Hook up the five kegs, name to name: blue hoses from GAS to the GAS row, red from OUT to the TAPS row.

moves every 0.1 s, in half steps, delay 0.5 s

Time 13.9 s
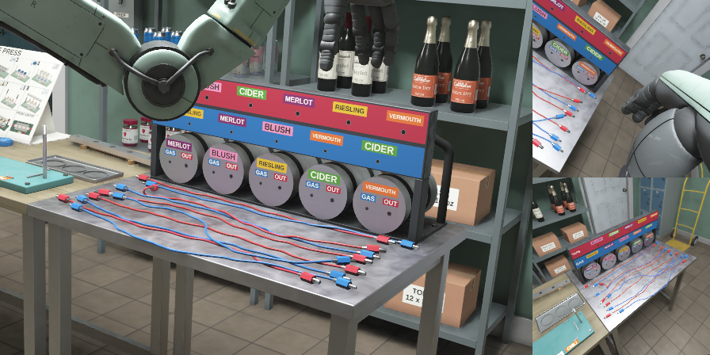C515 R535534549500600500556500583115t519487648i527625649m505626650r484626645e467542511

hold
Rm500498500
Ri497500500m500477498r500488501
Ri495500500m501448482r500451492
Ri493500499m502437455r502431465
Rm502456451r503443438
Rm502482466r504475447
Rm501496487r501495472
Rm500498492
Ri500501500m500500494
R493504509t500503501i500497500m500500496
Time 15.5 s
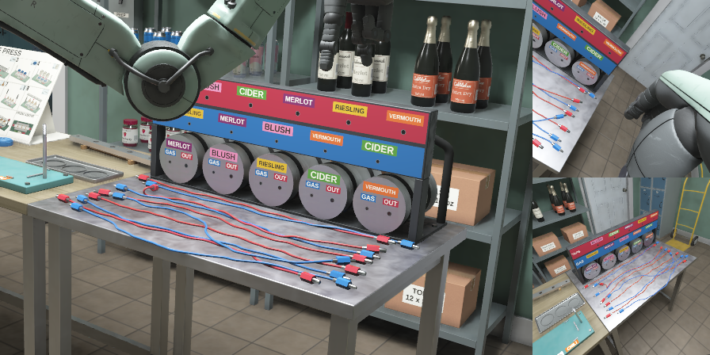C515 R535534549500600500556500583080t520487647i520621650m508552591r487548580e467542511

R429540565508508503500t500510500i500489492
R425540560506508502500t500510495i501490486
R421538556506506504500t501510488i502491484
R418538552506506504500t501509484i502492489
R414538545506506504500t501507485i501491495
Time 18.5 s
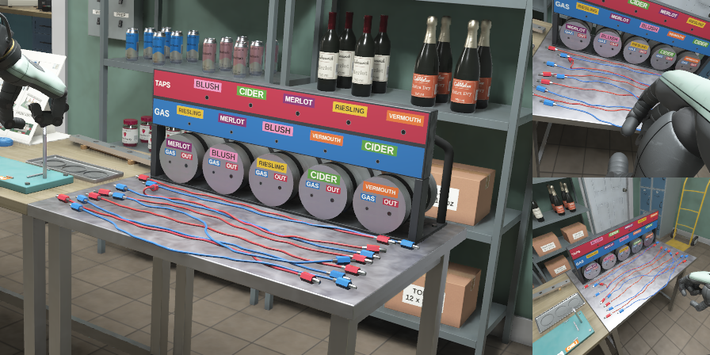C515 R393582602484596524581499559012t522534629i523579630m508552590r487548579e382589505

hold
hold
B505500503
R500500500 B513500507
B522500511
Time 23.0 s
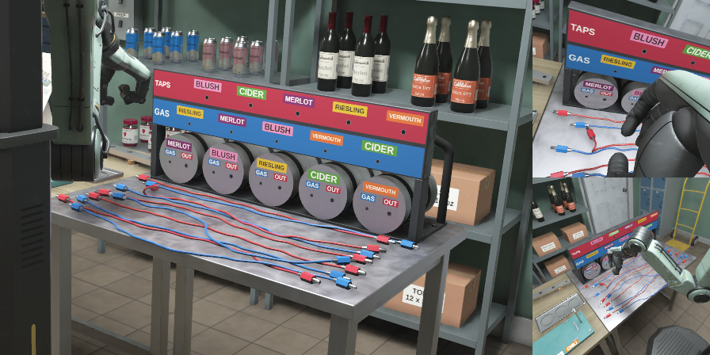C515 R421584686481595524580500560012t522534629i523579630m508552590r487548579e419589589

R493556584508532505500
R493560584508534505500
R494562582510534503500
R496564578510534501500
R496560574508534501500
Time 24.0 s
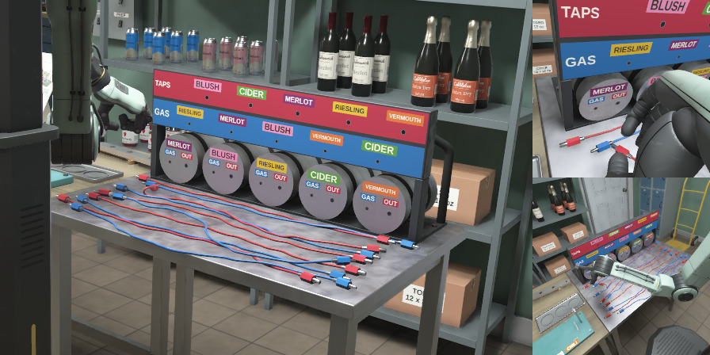C515 R419607719491591540598500520012t522534629i523579630m508552590r487548579e414585605

R504528548502520498500
R505526543502518500500
R503524540502516500500
R503526534502514500500
R502532524500514500500
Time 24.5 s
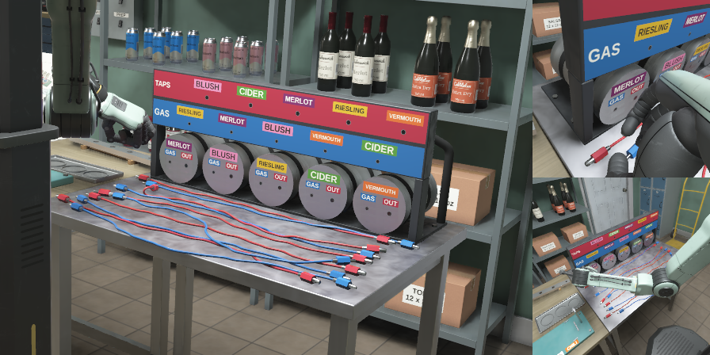C515 R420618738502589545600500494012t522534629i523579630m508552590r487548579e409577625

R501530512500510500500
R500514504500504500500
hold
hold
hold
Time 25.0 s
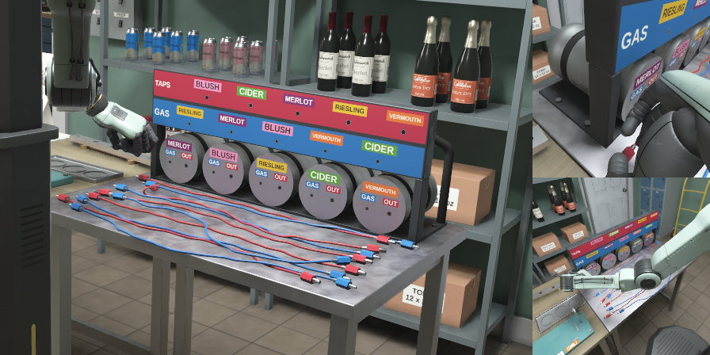C515 R421626749510588546598500478012t522534629i523579630m508552590r487548579e405565642

R502504500
R500516500e500516500
R500528500e500532500
R500532500e500536498
R500520500e500524500
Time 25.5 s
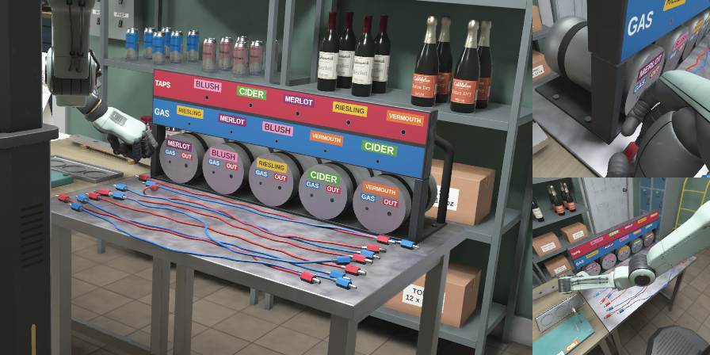C515 R421629750512588545597500475012t522534629i523579630m508552590r487548579e403560647

hold
hold
R506504500498502506500
R512508503495506512500
R516510503491508517500
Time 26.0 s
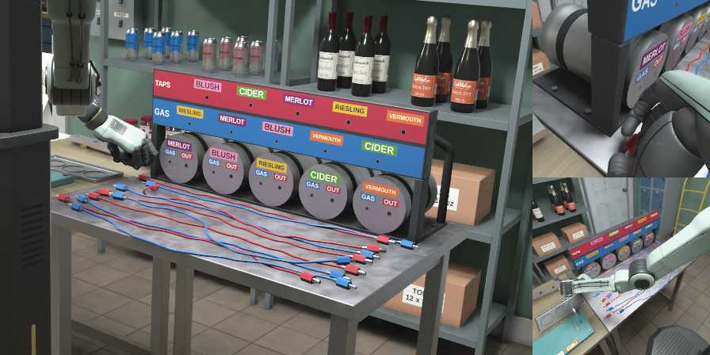C515 R421635750512588545597500475012t522534629i523579630m508552590r487548579e403565647

R520514504488508521500
R516520503491506517500
R510524501495504512500
R500522494498502506500
R493516489
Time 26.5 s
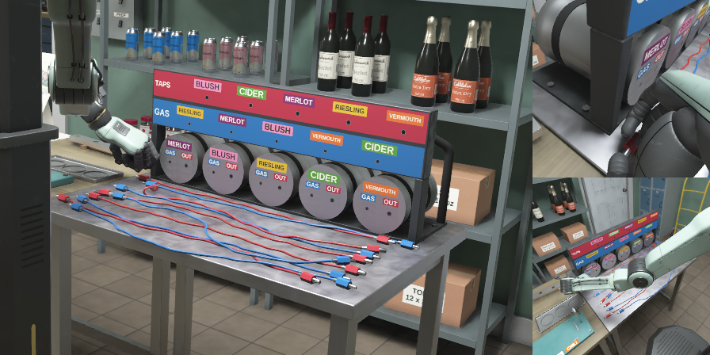C515 R423637750508590543596505472012t522534629i523579630m508552590r487548579e404565649

R485510481
R480504472
R478502468m500500499
R478498472
R487478485
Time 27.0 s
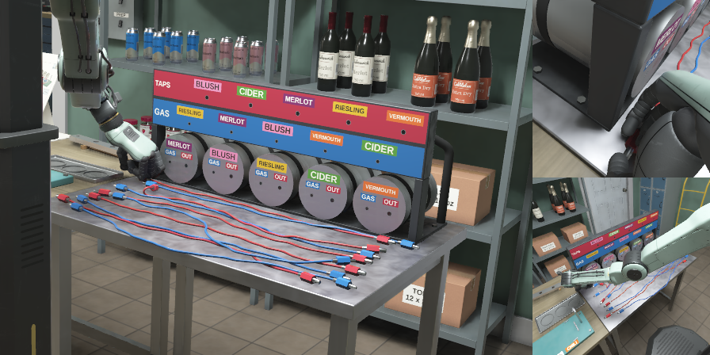C515 R425642750499593537593514467012t522534629i523579630m508552590r487548579e408559654

R496460496500496500500
R502466496498482498500
R507484492496470494500
R507494491496466494500
R507498492498464494500
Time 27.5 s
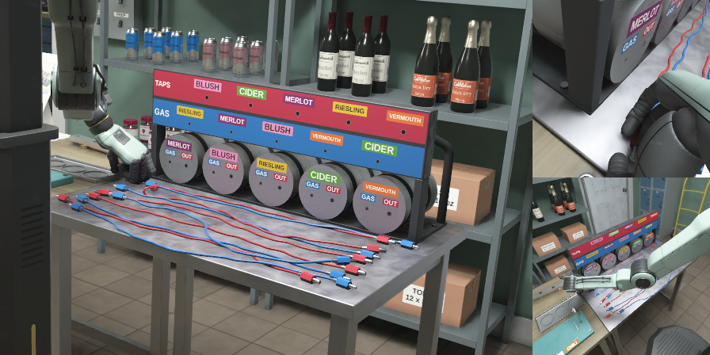C515 R420642743499593537593514467012t522534629i523579630m508553589r487548579e406567646

R507500491499464492500
R507500491501464492500
R507498492500464494500
R507500491500464494500
R505500492501464492500
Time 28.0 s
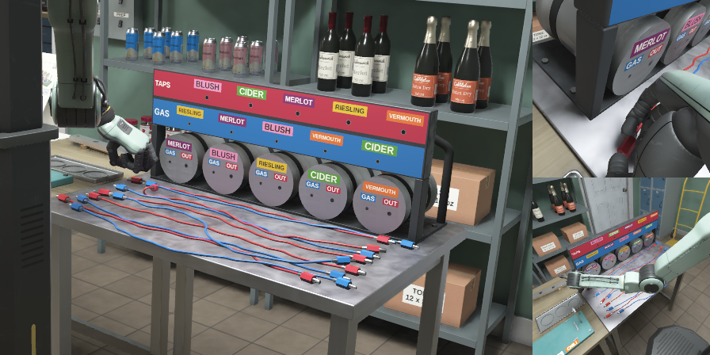C515 R420636741494594534599510489012t522534629i523579630m508552589r487548579e408575638

R505500492501464492500
R507498492502464494500
R507500491502464494500
R507498491502464494500
R505498492504464494500
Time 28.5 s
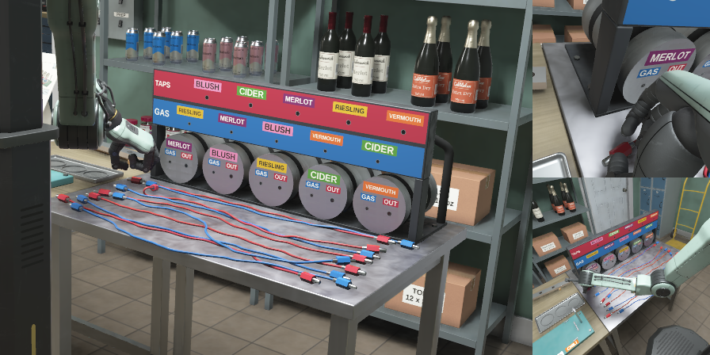C515 R422636738489595530597503524012t522534629i523579630m508552589r487548579e412583626

R505500492504464494500
R507500491504466494500
R507498492504464494500
R505500492504464494500
R505500492504466494500
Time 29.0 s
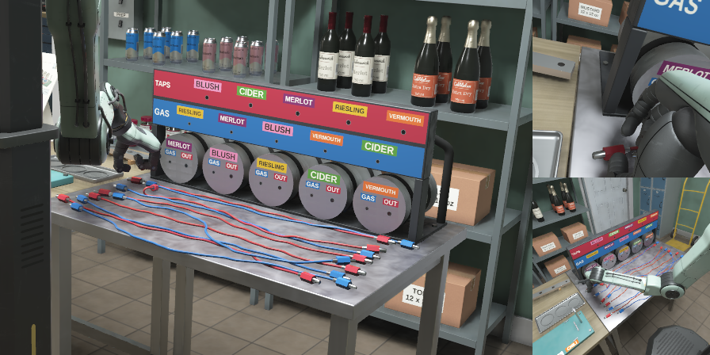C515 R423635736485595527583497556012t522534629i523579630m508552589r487548579e416588616

R505500492506468496500
R504498494504474498500
R504500494502482498500
hold
hold
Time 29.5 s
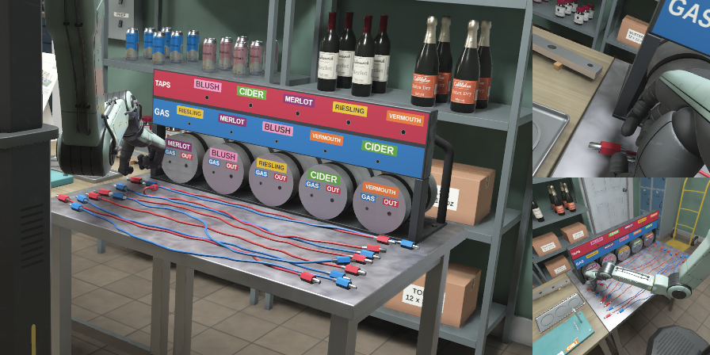C515 R424635734482595525558490581012t522534629i523579630m508552589r487548579e420591608

hold
R499504508500496498500
R499508516498494494500
R498512524495492490500
R496516526495490488500
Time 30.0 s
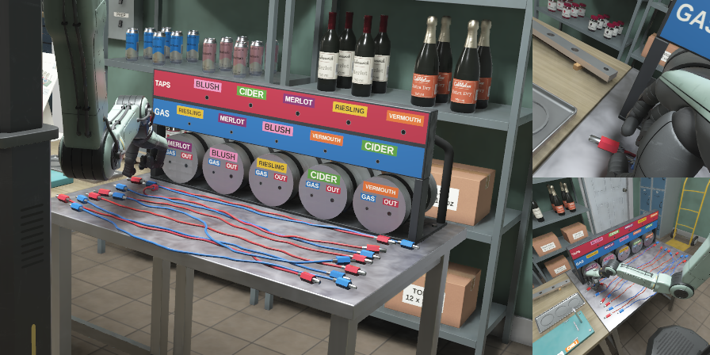C515 R425635733479595525543486589012t522534629i523579630m508552589r487548579e422592604

R498522520497492490500
R499526510
R500524502
R500520498500500500500
R500512498
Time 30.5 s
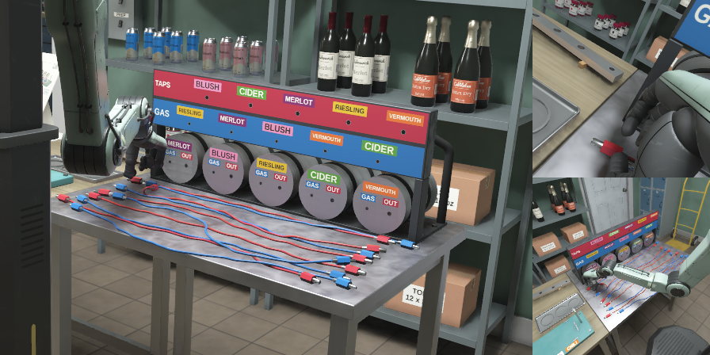C515 R425637737484596522538486592012t522534629i523579630m508552589r487548579e422591608

R500504500
hold
Rt500503500i500497500
Rt500505500i500495500
Rt500504500
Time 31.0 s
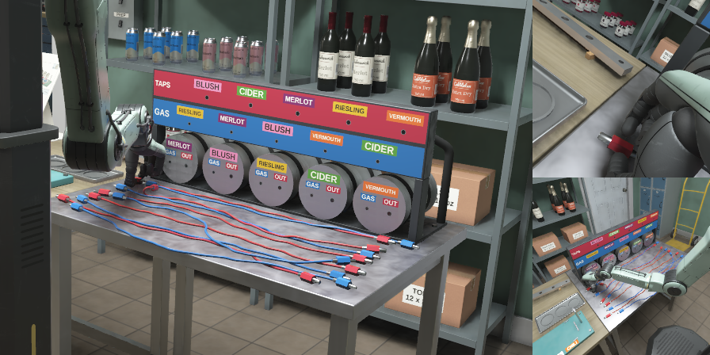C515 R425644738486597520535486593012t522534629i523579630m508552589r487548579e422590612

Ri501495500
Rt500501500i501495500
Rt500501500i501495500
Rt500502500i500499500
Rt500503498i500495498m500500499r500500499
Rt501509495i502490494m500500496r500500497
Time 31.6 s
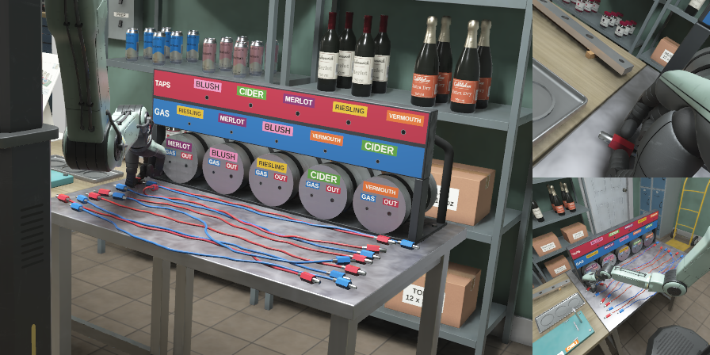C515 R425644738486597520535486593006t522538629i524574631m508552589r487548579e422590612

Rt502514492i503486491r500500496
R500494500t502513493i503487492m500500496
R500484500t502515493i503485492m500500496r500500497
R500478500t501514494m500500496r500500497
R500476500m500500496r500500497
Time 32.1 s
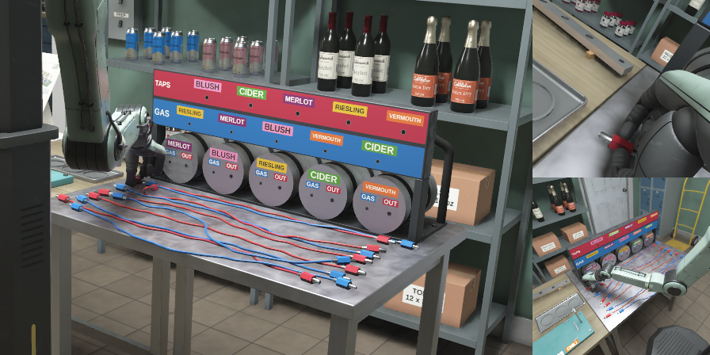C515 R425644738486597520535486593002t522540628i524570631m508552588r487548579e422590612

R500480500m500500496r500501497
Rt505516491i493489493m500500496r500501497
R500498500
Ri494487492m500501498r500501498
hold
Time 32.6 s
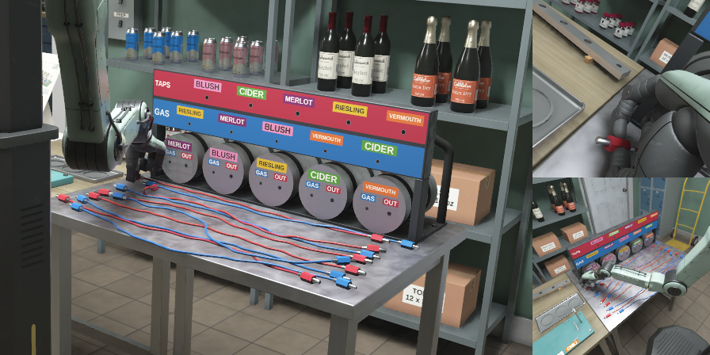C515 R425640738486597520535486593000t521540628i534567630m508553581r487548573e422590612

hold
Rt505515492r499502499
Rt505511494i492490494m500501499r499501498
Rt505507496i491495497r500501498
Rr500501499
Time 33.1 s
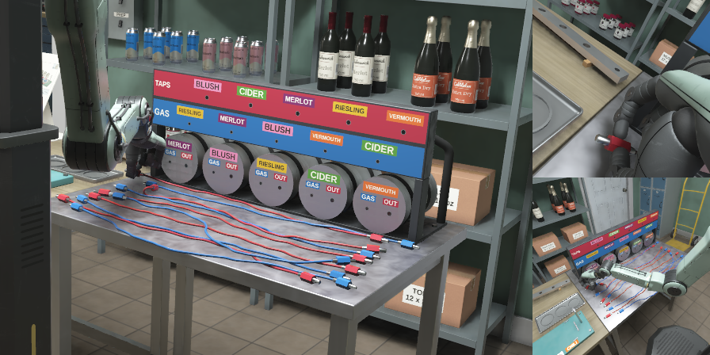C515 R425638738486597520535486593000t522540629i535566630m508553576r487550569e422590612

Ri498494497
Ri500495497
hold
hold
R498500496496498504500t500509497i501493497
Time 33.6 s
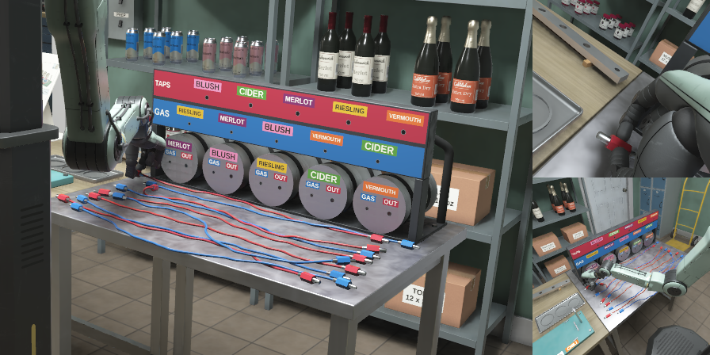C515 R425638738486597520535486593002t524540629i526568631m508554575r486551567e422590612

R496500494491494507500t500507498i501494498
R495502492487492511500t500506498i501495498
R493508489483492513500
R494518494487494509500t500506497
R496526498t500504498i501496498
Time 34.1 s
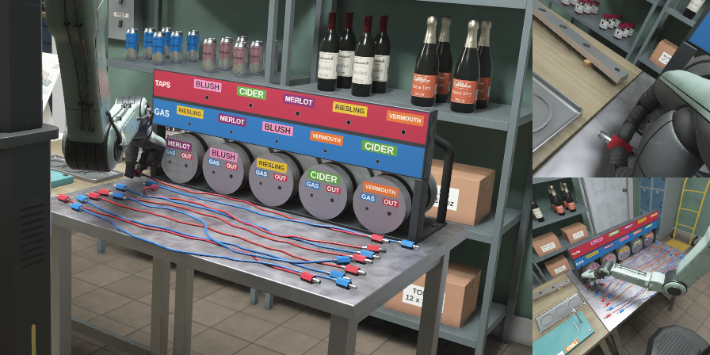C515 R425638738486597519534486593002t525540628i524569631m508555575r486552567e422590612

R498518498t500501499i500499499
Rt501500500i499500500
Rt501499500i500501500
R502502500
Rt500498500i500501500
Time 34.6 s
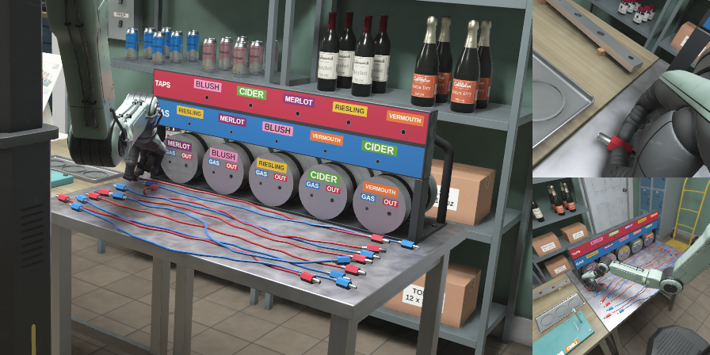C515 R423642736477597507529500596002t524540629i524569631m508555575r486552567e424588615

Rt500496500i500503500
Rt499492502i499510500m500499504r500498504
Rt498493500m500499507r500498506
Rt498498500i499504500m500500507r500499506
Rt499502499i500500499m500500507r500499507
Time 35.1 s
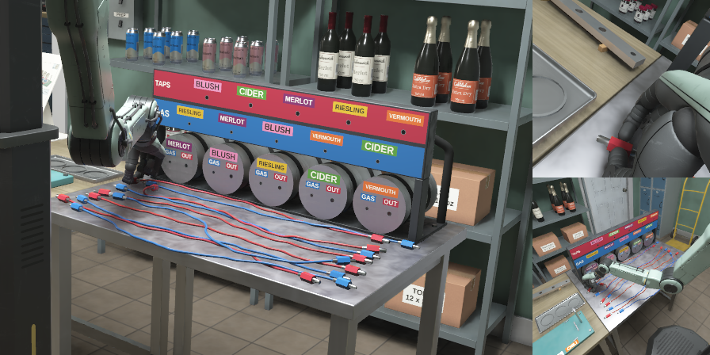C515 R423643736477597508529500596004t525539629i524570631m508555575r486552567e424588615

Rm500499506r500499506
Rm500499505r500498505
Rm500499503
Rm500500502
hold
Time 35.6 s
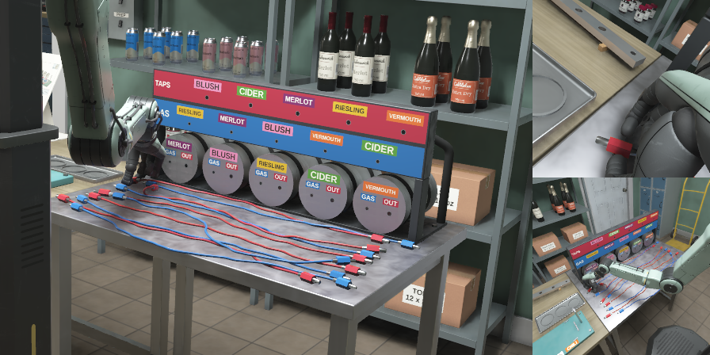C515 R423643736477597507529500596015t523532629i523579631m508554583r486550573e424588615

R500502500
R500504500t500501500i500499500
R500504500t499505500i500495500
hold
Ri501495500
Ri500495500
Rt500497500i499500500
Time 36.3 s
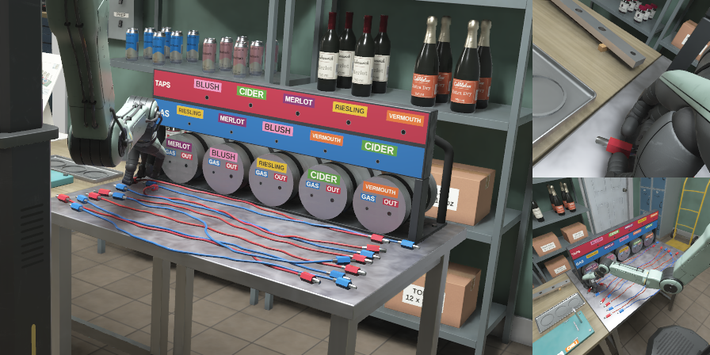C515 R423643736477597508529500596012t523534629i524578630m508553589r486548579e424588615

Rt501503498i501496498m500500499r500501499
Rt502510495i502491495m500500496r501500497
R500498500t502514493i503486492r501500496
R500488500i502488494m500500496
R500480500t502514494i502487494m500500496r500500497
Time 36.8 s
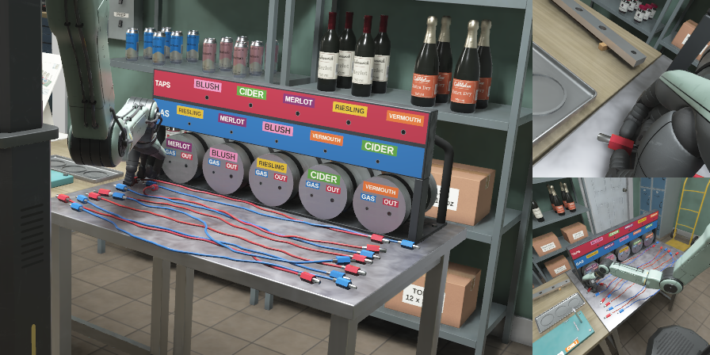C515 R423644736477597508529500596005t522538629i524573631m508553589r486548579e424588615

R500476500m500500496r500500497
R500476500m500500496r500500497
R500484500t502515493i502488495m500500496r500501497
Rm500500496r500501497
hold
